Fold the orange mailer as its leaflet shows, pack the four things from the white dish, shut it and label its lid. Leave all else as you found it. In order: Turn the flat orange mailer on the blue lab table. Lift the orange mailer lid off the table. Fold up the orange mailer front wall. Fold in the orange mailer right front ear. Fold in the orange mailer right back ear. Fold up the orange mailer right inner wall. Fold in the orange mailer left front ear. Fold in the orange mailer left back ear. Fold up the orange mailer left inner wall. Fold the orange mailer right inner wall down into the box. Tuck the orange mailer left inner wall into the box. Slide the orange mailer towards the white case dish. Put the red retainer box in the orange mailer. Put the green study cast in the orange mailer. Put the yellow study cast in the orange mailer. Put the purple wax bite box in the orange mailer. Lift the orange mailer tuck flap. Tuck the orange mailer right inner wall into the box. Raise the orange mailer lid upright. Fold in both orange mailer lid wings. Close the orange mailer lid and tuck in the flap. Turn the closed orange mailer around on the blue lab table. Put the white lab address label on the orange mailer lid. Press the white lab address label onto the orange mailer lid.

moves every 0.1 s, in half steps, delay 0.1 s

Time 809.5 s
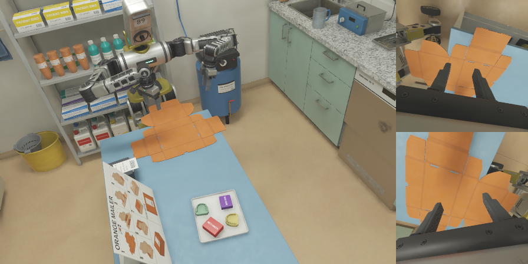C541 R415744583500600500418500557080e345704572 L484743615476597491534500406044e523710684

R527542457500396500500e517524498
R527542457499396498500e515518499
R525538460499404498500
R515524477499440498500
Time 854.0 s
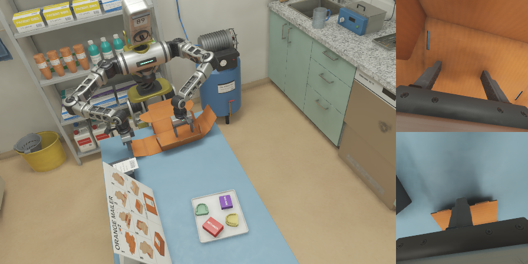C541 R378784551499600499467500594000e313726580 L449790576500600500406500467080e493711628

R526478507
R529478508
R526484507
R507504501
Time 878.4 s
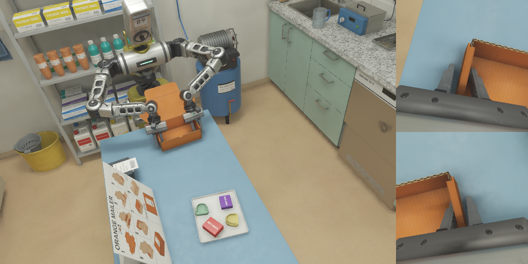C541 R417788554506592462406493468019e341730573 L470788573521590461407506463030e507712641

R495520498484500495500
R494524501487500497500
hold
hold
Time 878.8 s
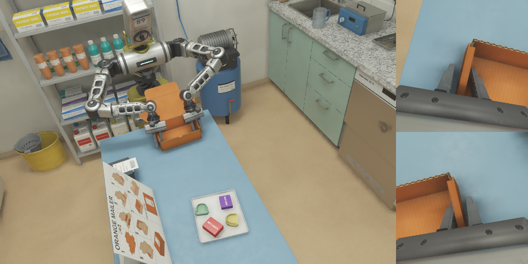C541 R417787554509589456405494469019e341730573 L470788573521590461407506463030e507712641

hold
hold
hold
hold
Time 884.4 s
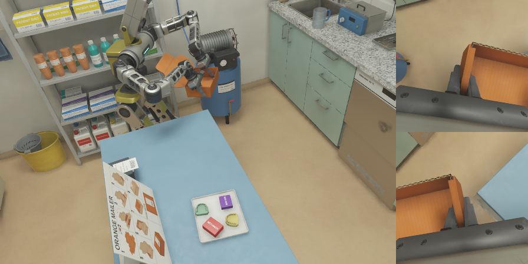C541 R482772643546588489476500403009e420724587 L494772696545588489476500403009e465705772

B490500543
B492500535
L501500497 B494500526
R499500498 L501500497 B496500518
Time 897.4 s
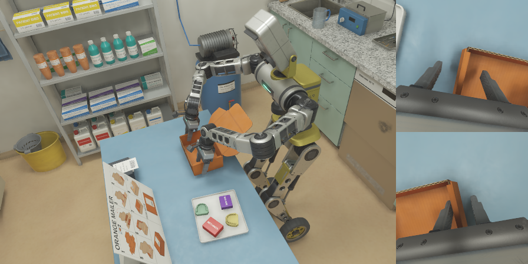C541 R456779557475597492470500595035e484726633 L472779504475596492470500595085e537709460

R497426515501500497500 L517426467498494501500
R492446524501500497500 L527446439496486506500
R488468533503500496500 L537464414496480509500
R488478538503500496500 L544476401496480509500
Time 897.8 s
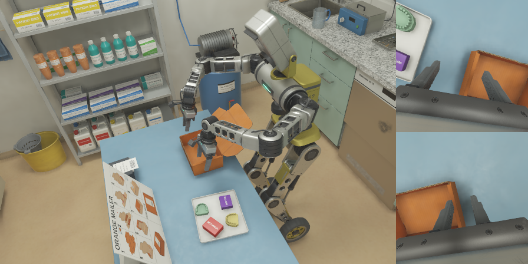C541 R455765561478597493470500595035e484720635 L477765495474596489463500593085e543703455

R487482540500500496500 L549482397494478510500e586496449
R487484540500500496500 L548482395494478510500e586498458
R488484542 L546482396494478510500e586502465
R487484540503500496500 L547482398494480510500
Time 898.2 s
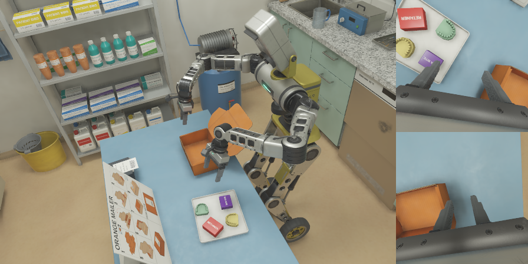C541 R451761571481598494470500595035e486718642 L488760469469593480447500585085e566702442

R487484540 L549480397494480510500
R488486538501500497500 L545482403495480507500
R492490524501500497500 L527490439496486505500
hold
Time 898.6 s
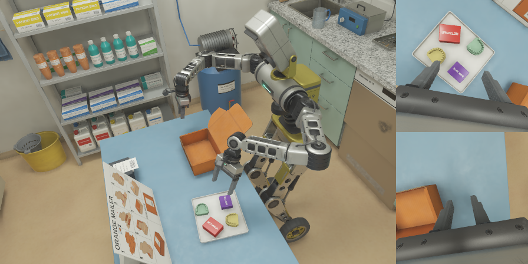C541 R449758579484598494470500595035e488717647 L497757451466590473436500577085e582706438

hold
hold
L500500500
hold
hold
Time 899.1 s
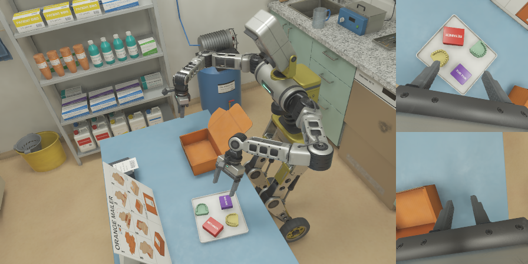C541 R449758579484599495469500595035e488716646 L497757450466590472436500577085e582706438

R498500501
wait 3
L482528469512496487500
L465554439524492477500
L458566427528490472500
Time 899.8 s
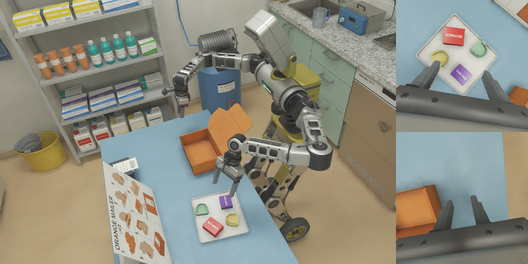C541 R449758579483598495469500595035e488716646 L494761446473593476434500576085e577706439

R499500498 L461560432525490474500
L467550440521490476500
L472542449519492479500
L475538455516494483500
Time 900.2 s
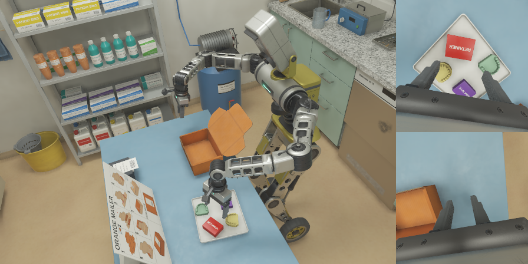C541 R449758578484598495469500595035e487716646 L487772434490599491430499571085e564708442

L481530467512494487500
L489516483
hold
L502500499500500500500
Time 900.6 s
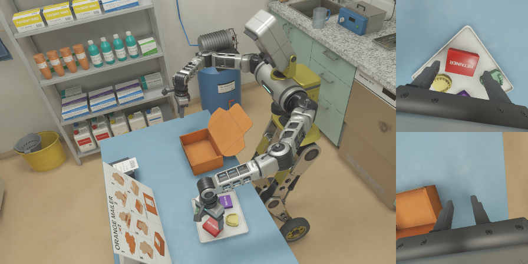C541 R449758578484599495469500595035e487716646 L483778427500600500427500568085e551713448

L502500499
hold
hold
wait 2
L500498500
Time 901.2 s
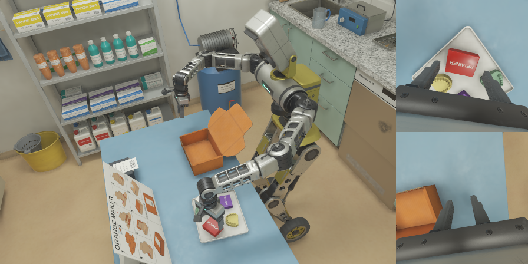C541 R449758578484599495469500595035e487716646 L483778427500600500427500568085e551713448

hold
hold
hold
L500522500
L502544499
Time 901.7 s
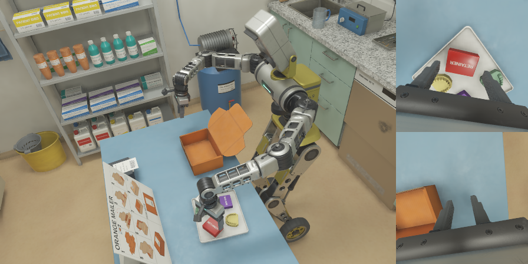C541 R449758578484599495469500595035e487716646 L483778427500600500427500568085e551714448

R500500500 L503554501
L501548502
L501528502
L500510500
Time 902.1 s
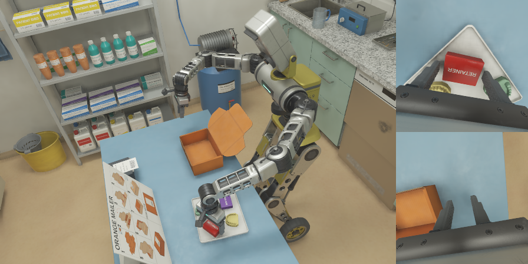C541 R449758578484599495469500595035e487716646 L483788427500600500427500568085e550717449

hold
hold
L500500500500500500497
hold
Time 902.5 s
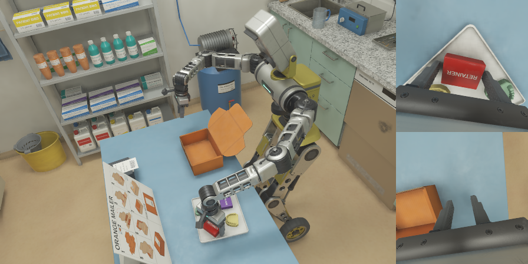C541 R449758578484599495469500595035e487716646 L483789427500600500427500568082e550718449

L500500500500500500497
hold
L500500500500500500497
hold
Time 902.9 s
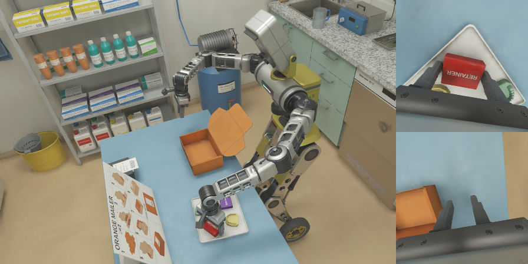C541 R449758578484599495469500595035e487716646 L483789427500600500427500568076e550718449

L500500500500500500497
hold
L500500500500500500497
hold
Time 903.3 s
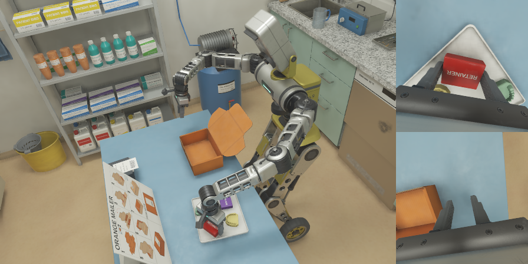C541 R449758578484599495469500595035e487716646 L483789427500600500427500568070e550718449

L500500500500500500497
hold
L498494501500500500497
L498472505
L497448517
L491442545500504500497
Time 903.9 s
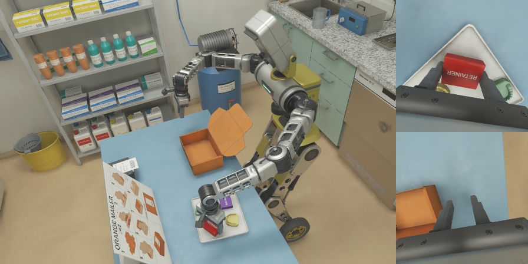C541 R449758578484599495469500595035e487716646 L483787427500600500427500568069e550717449

L486448574500510500500
L482454592500514500500
L483458598500514500500
L480462602500514500500
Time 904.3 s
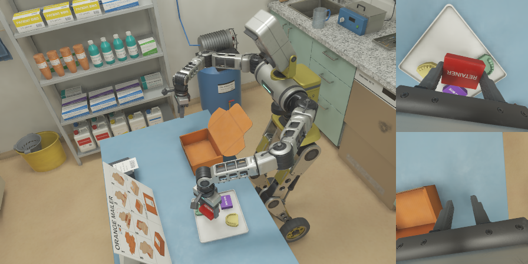C541 R449758579484599495469500595035e487716646 L480774444500600500432500574069e551710448

L479468605500514500500
L478480607502514499500
L479488609502514499500
L479490609502514499500
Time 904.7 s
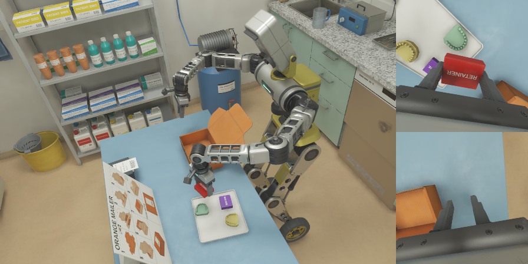C541 R449758578484599495469500595035e487716646 L476768467500600500440500580069e545707453

L479490609500514500500
L479492609500514500500
L479492609500514500500
L479496609503514501500
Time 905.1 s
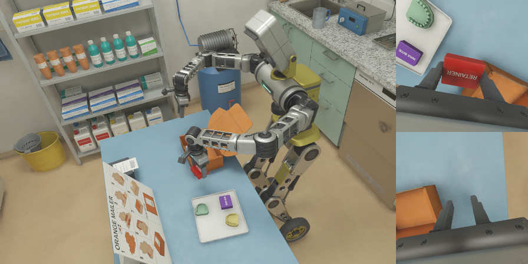C541 R449758578484599495469500595035e487716646 L471766490500600499449501586069e535706462

L479498609503514501500
L479500609500514500500
L480500611500514500500
L479502609500514500500
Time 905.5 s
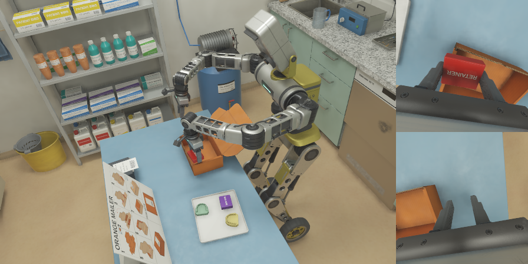C541 R449758578484599495469500595035e487716646 L467766514500600500459500591069e525706476

L479504605500514500500
L480508598501512502500
L484512584501510502500
L491510549
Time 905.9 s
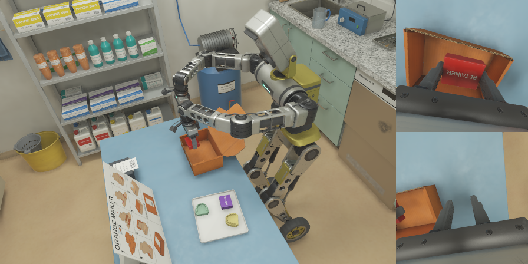C541 R449758579484599495469500595035e487716646 L463767536500600500467500595069e518708493

hold
hold
hold
L500532500500502500500
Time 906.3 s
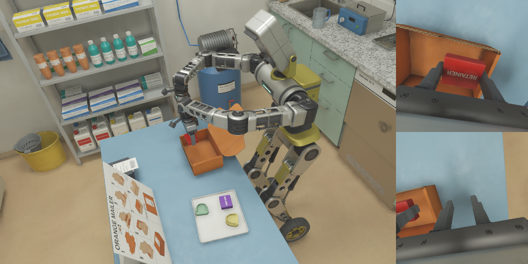C541 R449758578484599495469500595035e487716646 L462768540500600500469500595069e518708494

L498566501
L500578500
L500570500
L500558500
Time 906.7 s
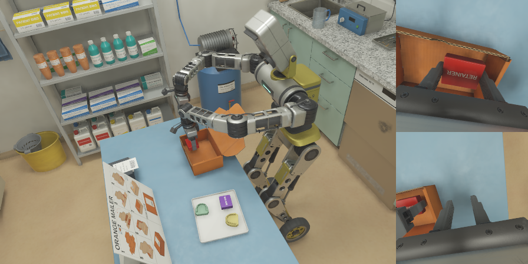C541 R449758578484599495469500595035e487716646 L462781541500600500470500595069e517716495

L500542500
L500522500
hold
hold
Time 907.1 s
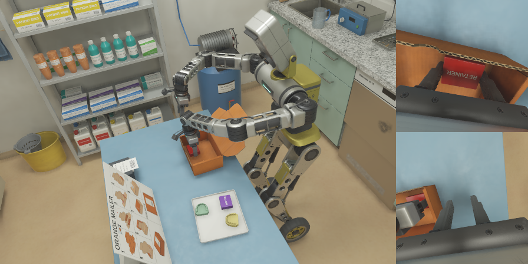C541 R449758578484599495469500595035e487716646 L462789540500600500470500595069e517719496

hold
L500498500500500500511
hold
hold
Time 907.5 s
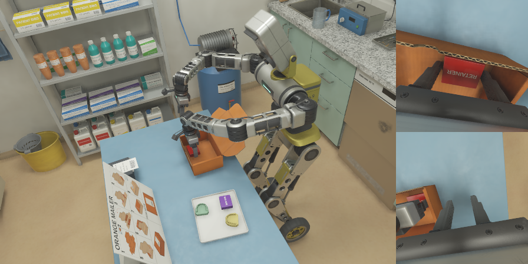C541 R449758579484599495469500595035e487716646 L462788541500600500470500595080e517719496

hold
L500478500
Re500502500 L500440500e500460496
Re499492503 L501410497
L501402488
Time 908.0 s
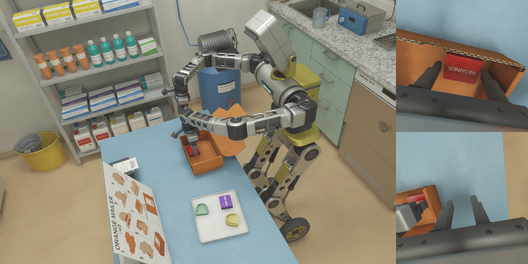C541 R449758578484599495469500595035e487716646 L462780540500600500470500595080e517712495

L505422462500502500500
L509458426500506500500
L511488398500508500500
L513502384499510498500
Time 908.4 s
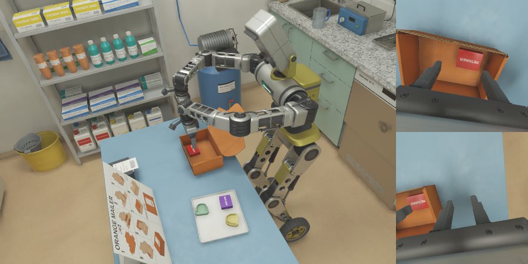C541 R449758579484598495469500595035e488715646 L463767532499600500472500596080e520706487

L513508379499510498500
L514510378500510500500
L515510380500510500500
L514508381500510500500
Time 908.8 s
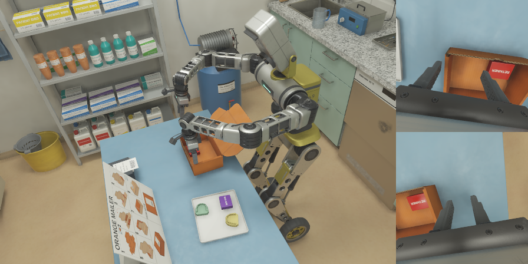C541 R449758579484599495469500595035e488715646 L466768506499600500479500598080e528707470

L513512379500510500500
L513518379500510500500
L514524381499508498500
L513526384499508498500
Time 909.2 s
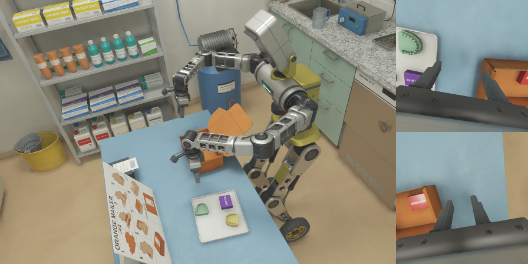C541 R449758578484599495469500595035e488715646 L469770480499600501486499599080e538709459

L513526384500510500500e527508477
L514526383498510501500
L512520409498508501500
L505512457
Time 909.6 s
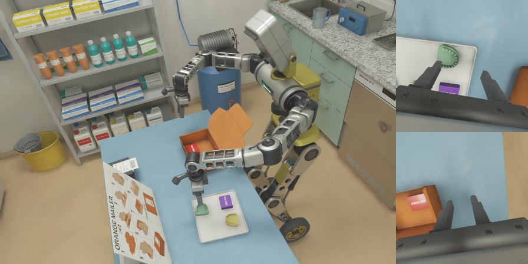C541 R449758578484598495469500595035e488715646 L472777452500600500494500600080e544713453

L498502492
hold
hold
L500500500
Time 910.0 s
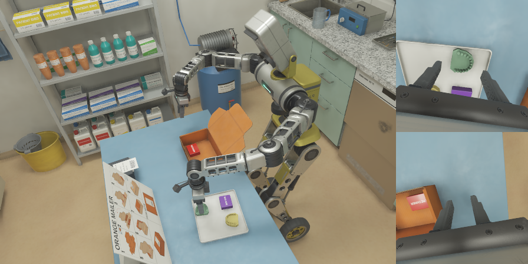C541 R449758579484599495469500595035e488715646 L472777449500600500495500600080e544713453

L500502500500500500497
L498512501500496500500
L497524499500494500497
L497532499500496500500
L499534498500498500497
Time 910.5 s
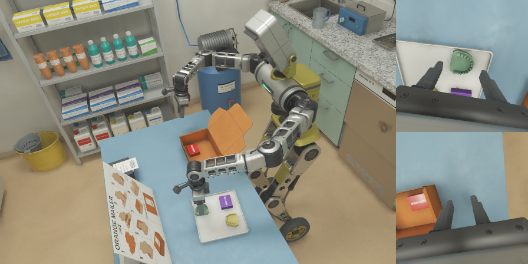C541 R449758578484599495469500595035e488715646 L472780449500600500493500600074e543714454

L500536500500498500500
L500536500
L498524501
hold
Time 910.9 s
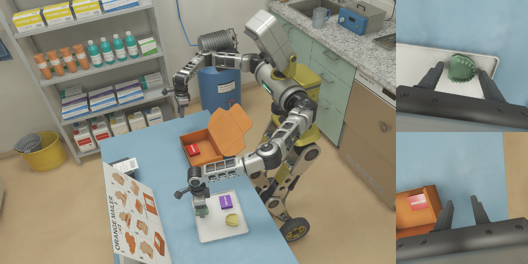C541 R449758578484599495469500595035e488715646 L472788449500600500491500600071e542719455

hold
L500498500500500500497
hold
hold
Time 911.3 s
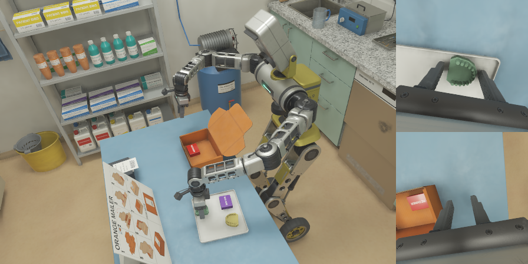C541 R449758578484599495469500595035e488715646 L471789449500600500491500600068e542719455

L500500500500500500497
hold
L500500500500500500497
hold
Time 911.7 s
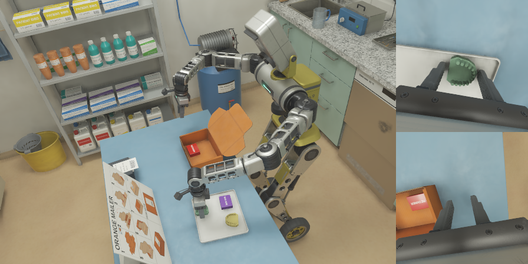C541 R449758578484599495469500595035e488715646 L471789449500600500491500600062e542719455

L500500500500500500497
hold
L500500500500500500497
hold
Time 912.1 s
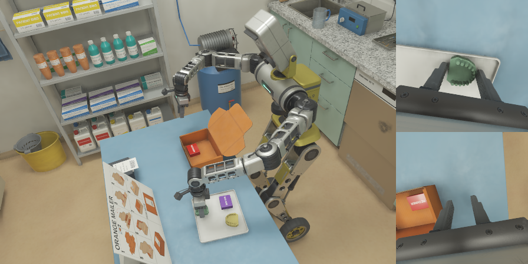C541 R449758578484599495469500595035e488715646 L471789449500600500491500600056e542719455

L500500500500500500497
hold
L500500500500500500497
hold
L502484504
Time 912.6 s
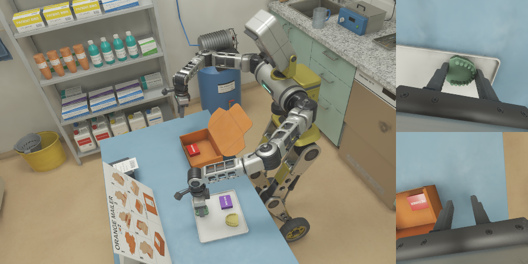C541 R449758578484599495469500595035e488715646 L471789449500600500491500600053e542719455

L500456509
L498434528500498500500
L498430557500494500500
L498436580500492500500
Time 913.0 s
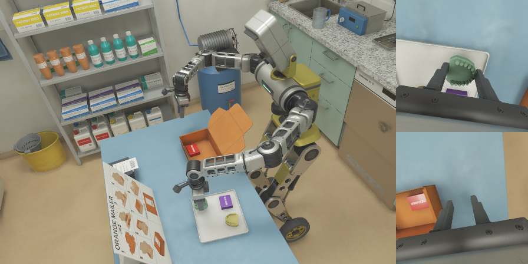C541 R449758578484599495469500595035e488715646 L471779454500600500490500600053e543715454

L498444593500492500500
L498458602502490499500
L497472609502490499500
L497482614500490500500
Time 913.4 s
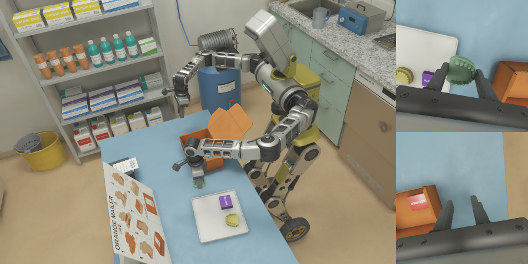C541 R449758578484599495469500595035e488715646 L471768474500600500483500599053e542709455

L495488615500490500500
L495492615500490500500e463486541
L497496614500490500500e461486547
L497504609500490500500
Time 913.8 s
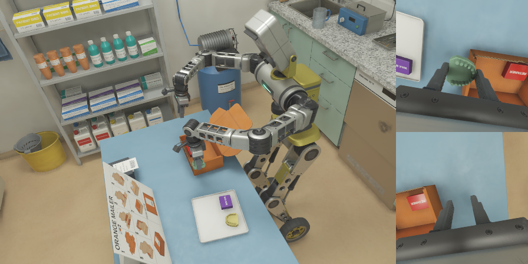C541 R449758578484599495469500595035e488715646 L470766499500600500476500597053e535706463

L498514602502490499500
L498514575502492499500
L499506534
hold
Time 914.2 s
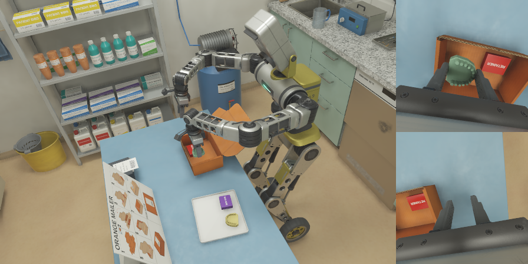C541 R449758579484599495469500595035e488715646 L470768518500600500470500595053e527706473

hold
L500500500
L500518500
L500550500
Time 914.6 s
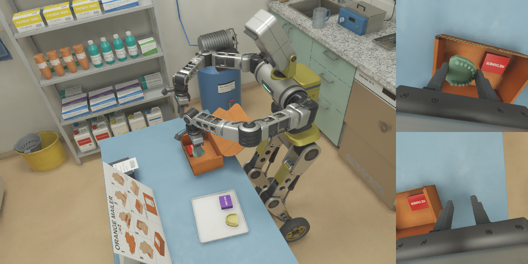C541 R449758578484599495469500595035e488715646 L470768518500600500470500595053e527706473

L500572500
L500574500
L500564500
L500550500
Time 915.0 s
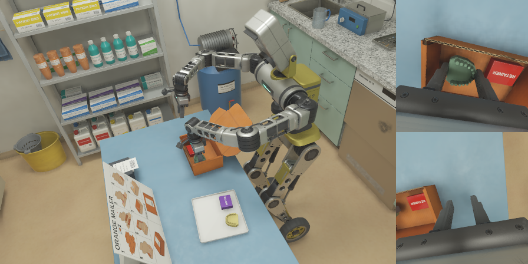C541 R449758578484599495469500595035e488715646 L470783518500600500470500595053e526713474

L498532501
hold
L500502500
hold
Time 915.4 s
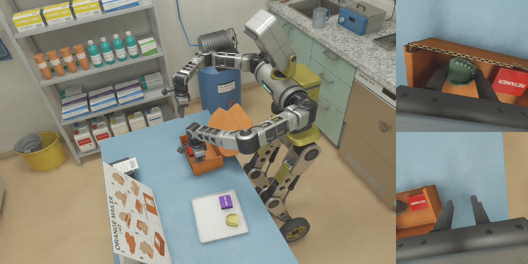C541 R449758579484599495469500595035e488715646 L470789518500600500470500595053e525717475

hold
L500498500500500500511
hold
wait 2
L500480500
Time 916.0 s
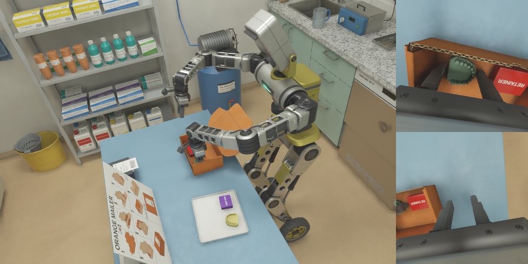C541 R449758578484599495469500595035e488715646 L470788518500600500470500595064e525716475

L500442500
L503410496
L504400491
L513422469500498500500
